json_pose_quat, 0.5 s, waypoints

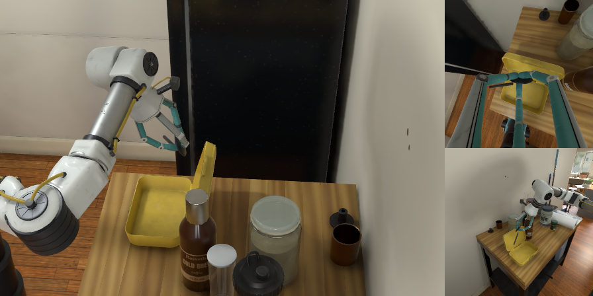R 545 18 231, 43 26 -87, -18 -92 -36, 6, tips 0 -7 198, 6 2 198, -13 8 200. Base. Camera 727 -1244 1288, -5 76 -64, 100 7 0
{"arm": {"position": [0.545, 0.018, 0.231], "rotation": [0.161, -0.958, 0.127, -0.201], "gripper": 0.006, "thumb": [0.000, -0.007, 0.198], "index": [0.006, 0.002, 0.198], "middle": [-0.013, 0.008, 0.200]}, "base": [0.000, 0.000, 0.000]}

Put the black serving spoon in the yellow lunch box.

{"arm": {"position": [0.505, -0.023, 0.103], "rotation": [0.247, -0.939, 0.216, -0.107], "gripper": 0.000, "thumb": [-0.001, -0.002, 0.197], "index": [-0.008, 0.003, 0.193], "middle": [0.007, -0.002, 0.192]}}
